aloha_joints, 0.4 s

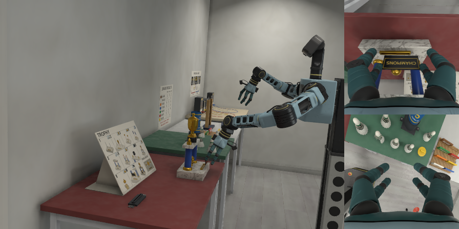R joints 49 76 -28 126 73 -99 107, 455 -344 364, 41 -11 -91, 33 -91 26, 48, tips 19 -32 131, 19 32 131, -19 33 131, -19 -33 131. L joints 55 56 -76 95 -128 58 136, 559 284 103, 42 0 -91, 0 100 0, 101, tips 19 59 131, 19 -59 131, -19 -51 130, -19 50 131. Torso joints 730. Base. Camera 317 2115 587, 25 -96 -14, -96 -26 6
[0.965, 0.976, -1.321, 1.654, -2.237, 1.018, 2.367, 0.91, 0.019, 0.059, 0.131, 0.019, -0.059, 0.131, -0.019, -0.051, 0.130, -0.019, 0.050, 0.131, 0.853, 1.332, -0.492, 2.190, 1.281, -1.725, 1.863, 0.43, 0.019, -0.032, 0.131, 0.019, 0.032, 0.131, -0.019, 0.033, 0.131, -0.019, -0.033, 0.131, 0.730, 0.000, 0.000, 0.000]

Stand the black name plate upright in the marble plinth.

[0.972, 0.860, -1.327, 1.570, -2.286, 1.037, 2.400, 0.91, 0.019, 0.059, 0.132, 0.019, -0.058, 0.131, -0.019, -0.035, 0.132, -0.019, 0.033, 0.131, 0.852, 1.334, -0.490, 2.192, 1.283, -1.724, 1.864, 0.44, 0.019, -0.033, 0.131, 0.019, 0.032, 0.131, -0.019, 0.033, 0.131, -0.019, -0.033, 0.131, 0.730, 0.000, 0.000, 0.000]
